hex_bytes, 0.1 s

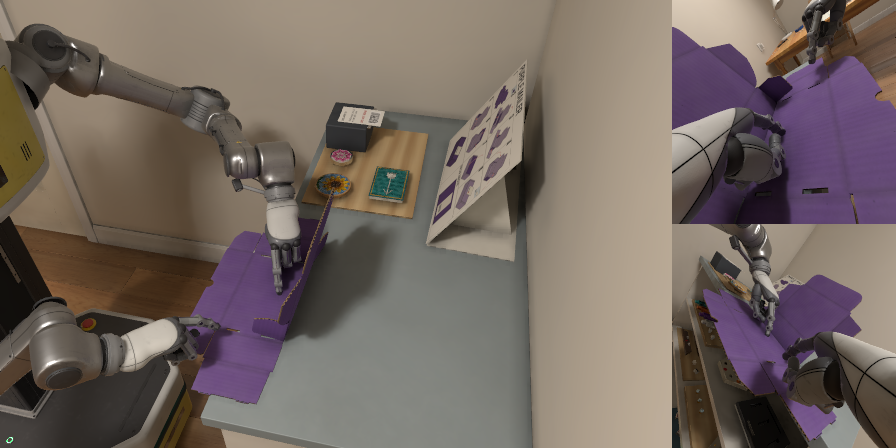R -273 869 592, 35 92 19, 79 -40 47, 0, tips 27 86 102, 31 118 131, 6 44 70, -10 41 64. L -120 888 824, 3 99 -15, -20 15 97, 0, tips 27 -84 103, 31 -119 131, 6 -44 69, -10 -40 64. Base. Camera 1689, 0 68 74, 100 1 0

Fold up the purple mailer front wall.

8DA7A18167477B2869FFF800800800800800800800800800800800800800800800800800800FFF800800800800800800800800800800800800800800800
